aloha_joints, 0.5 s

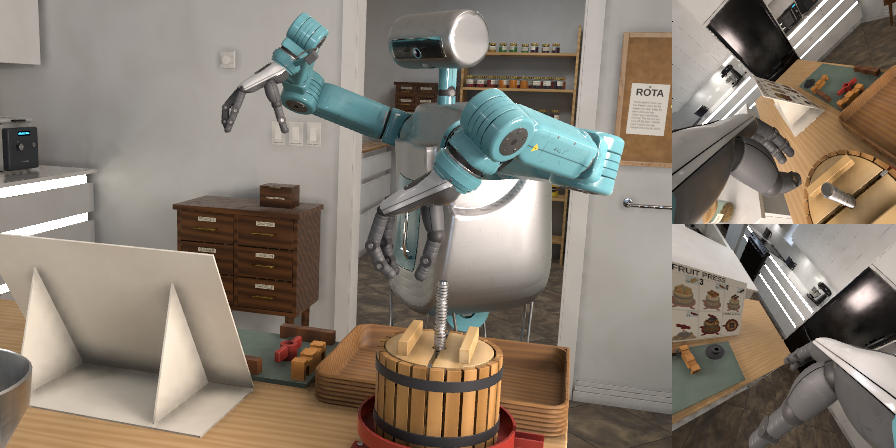R joints 112 11 -67 96 71 -110 77, 457 -4 423, 0 0 -100, 100 0 0, 96, tips 15 -12 123, 21 106 124, 4 106 125. L joints 92 107 -75 73 120 -84 -59, 284 650 276, 1 -2 -100, -89 45 -2, 23, tips 15 -28 125, 24 -65 125, 7 -66 126. Torso joints 360. Base. Camera 518 1595 506, -14 -97 -18, -99 14 3
[1.612, 1.874, -1.301, 1.274, 2.098, -1.465, -1.030, 0.24, 0.015, -0.028, 0.125, 0.024, -0.065, 0.125, 0.007, -0.066, 0.126, 1.962, 0.192, -1.175, 1.669, 1.244, -1.912, 1.352, 1.00, 0.015, -0.012, 0.123, 0.021, 0.106, 0.124, 0.004, 0.106, 0.125, 0.360, 0.000, 0.000, 0.000]

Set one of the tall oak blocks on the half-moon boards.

[1.606, 1.907, -1.254, 1.452, 2.086, -1.433, -0.877, 0.24, 0.015, -0.027, 0.125, 0.024, -0.065, 0.125, 0.007, -0.066, 0.126, 1.962, 0.192, -1.175, 1.669, 1.244, -1.911, 1.351, 1.00, 0.015, -0.012, 0.123, 0.021, 0.106, 0.124, 0.004, 0.106, 0.125, 0.360, 0.000, 0.000, 0.000]
